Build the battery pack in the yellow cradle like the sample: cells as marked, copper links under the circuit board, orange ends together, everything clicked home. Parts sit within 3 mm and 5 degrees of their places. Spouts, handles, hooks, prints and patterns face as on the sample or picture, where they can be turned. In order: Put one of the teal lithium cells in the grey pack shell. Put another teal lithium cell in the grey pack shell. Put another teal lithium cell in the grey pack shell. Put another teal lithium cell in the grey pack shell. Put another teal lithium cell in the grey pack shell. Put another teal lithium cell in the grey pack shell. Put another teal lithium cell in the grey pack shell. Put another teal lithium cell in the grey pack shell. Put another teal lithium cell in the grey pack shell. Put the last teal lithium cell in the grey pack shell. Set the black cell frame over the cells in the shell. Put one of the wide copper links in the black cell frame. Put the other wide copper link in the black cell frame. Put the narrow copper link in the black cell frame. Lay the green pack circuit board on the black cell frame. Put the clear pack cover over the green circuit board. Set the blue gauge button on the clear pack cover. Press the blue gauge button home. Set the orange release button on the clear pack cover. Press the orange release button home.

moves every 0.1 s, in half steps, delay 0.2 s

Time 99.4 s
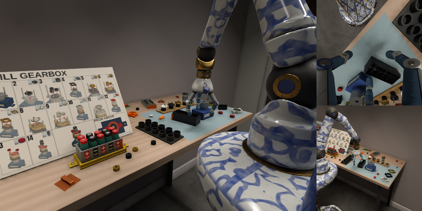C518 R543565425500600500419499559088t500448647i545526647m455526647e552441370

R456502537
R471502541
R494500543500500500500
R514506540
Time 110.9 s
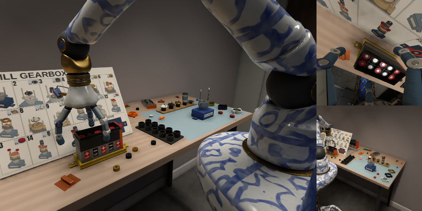C518 R441562364501600501577498564122t500431647i560535647m440535647e506460333

R499468466500494500500t500506500i489494500m511494500
R483484457500490500500t500507500i489494500m511494500
R459500452499486498500t500508500i489494499m510494499
R440516453500484500500t500508500i490494495m510494495
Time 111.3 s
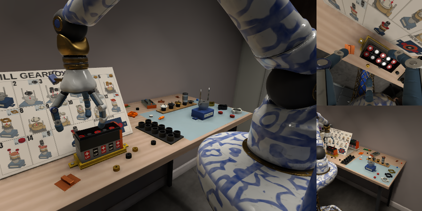C518 R442552360501600501575498566098t500439647i548528646m453528646e511456331

R435532455498482501500t500509500i490494491m510494491
R451542457498482501500t500509500i489493488m511493488
R477550464499484503500t500510497i490494491m510494491
R506558467499484503500t500512492i491494495m509495495
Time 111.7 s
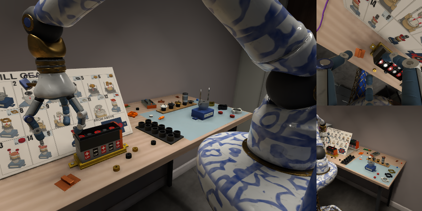C518 R431554349502600501567498574071t500449647i534520642m466520642e504464329

R533568470499482503500t500512488i497499498m502499498
R542568475499484503500t500512489i496498499m504498499e508492482
R540560482498488501500t500510494e505496485
R530548490498492501500t500507498
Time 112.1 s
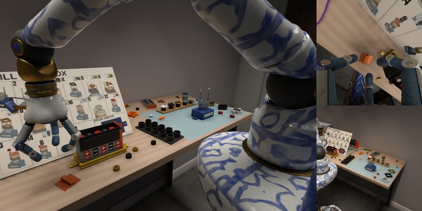C518 R431568342501600501557499582045t500464639i524513633m476514633e502467326

R516532496t500504500i500499500m500499500
R504518500t500500501i492495496m508495496
R500508500t500494501i499500500m501500500
Rt500500499
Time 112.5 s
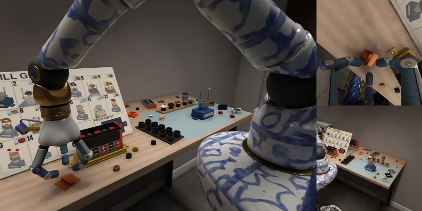C518 R437578339500600500551500586035t500474633i522512632m478512632e502467324

Rt500504499i503502502m497502502
hold
R501502502
R503510503
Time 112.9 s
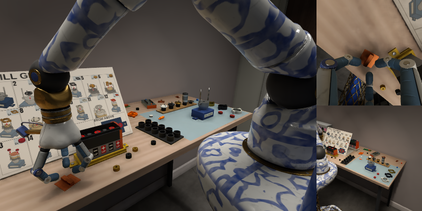C518 R437579339500600500551500586033t500473633i520512632m480512632e501468324

R503522503
R501532502500498500500
R500530500
R500520500500500500500
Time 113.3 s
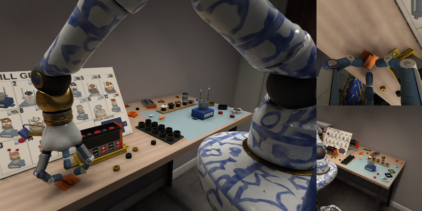C518 R438582340500600500551500586032t500476633i520512633m480512632e501469324

R500510500
hold
R502502499
hold
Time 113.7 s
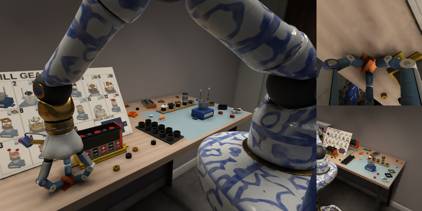C518 R438586340500600500551500586031t500476633i520512632m479512632e499471324

Ri501500500
R500504500
hold
R500506500t500499500i501500501m499500501
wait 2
Rt500505501i496498501m504498501
Rt500511501i491495501m509495501
Rt500509501i493496501m507496501
Rt500501499i498499499m502499499
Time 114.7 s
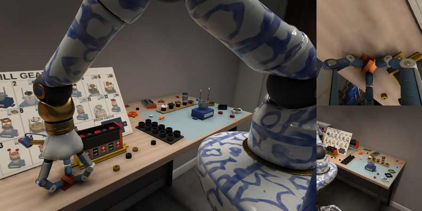C518 R438587340500600500551500586030t500477632i520511632m480511632e499471324

R503506501t500500498i497498497m503498497
Rt500502497i496497496m504497496
Ri497498498m503498498
Rt500504499i497497499m503497499
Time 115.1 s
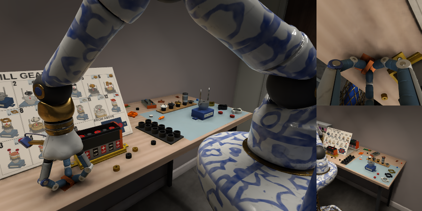C518 R438587340500600500551500586017t500483631i514508631m486508631e499471324

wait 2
Rt500504499i497496499m502496499
R500496500
R500486500
R501468502500498500500t500505498i498496498m502496498
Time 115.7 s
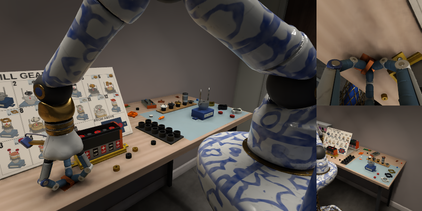C518 R438587340500600500551500586014t500483631i512508631m488508631e499471324

R503450501500492500500
R503434501500478500500
R501422504500460500500
R500416506500446500500
